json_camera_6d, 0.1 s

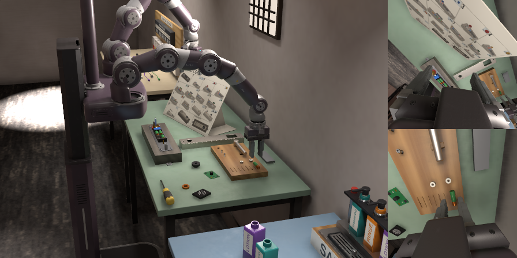R 262 105 2019, 1 93 38, 97 -10 23, 27. L -14 -287 2371, 0 93 37, 88 18 -44, 94. Base. Camera 938, 0 -93 -38
{"right": {"position": [0.262, 0.105, 2.019], "rotation": [-0.256, -0.361, 0.897, 0.967, -0.103, 0.234], "gripper": 0.027}, "left": {"position": [-0.014, -0.287, 2.371], "rotation": [0.473, -0.322, 0.820, 0.881, 0.176, -0.439], "gripper": 0.094}, "base": [0.000, 0.000, 0.000]}

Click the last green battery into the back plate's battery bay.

{"right": {"position": [0.263, 0.109, 2.019], "rotation": [-0.256, -0.360, 0.897, 0.967, -0.104, 0.234], "gripper": 0.027}, "left": {"position": [-0.013, -0.287, 2.371], "rotation": [0.473, -0.321, 0.820, 0.881, 0.175, -0.439], "gripper": 0.094}, "base": [0.000, 0.000, 0.000]}
